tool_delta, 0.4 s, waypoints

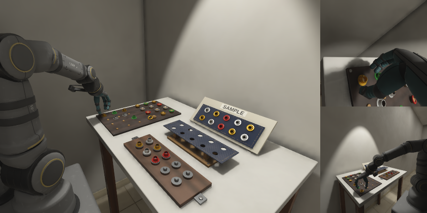R -267 326 759, 0 100 0, 25 0 97, 42, tips 12 12 104, 18 67 105, 4 67 105. Base. Camera 359, 0 38 93, 100 0 0

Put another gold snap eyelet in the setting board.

R498501510500500500488t500508500i500492500m500492500 B500500500
